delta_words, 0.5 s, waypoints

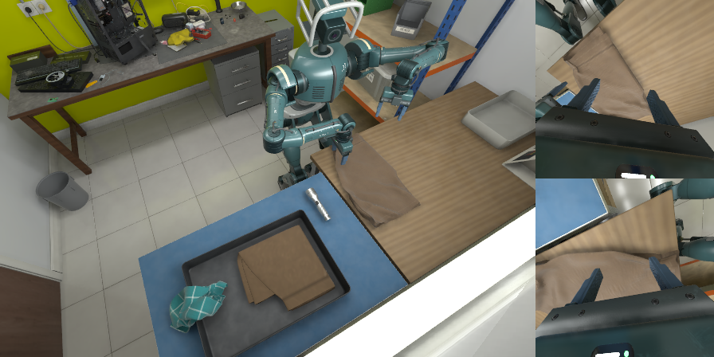R 293 943 731, 6 100 0, -30 2 95, 82. L 500 801 836, -2 99 -14, 95 -2 -33, 83. Base. Camera 1021, -4 84 54, 100 4 0

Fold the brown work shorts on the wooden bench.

R right 2 down 1 away 52 ccw 4 tipright 2 close 12 L left 31 down 63 away 31 tipnear 1 cw 20 tipright 1 close 13 B500500500
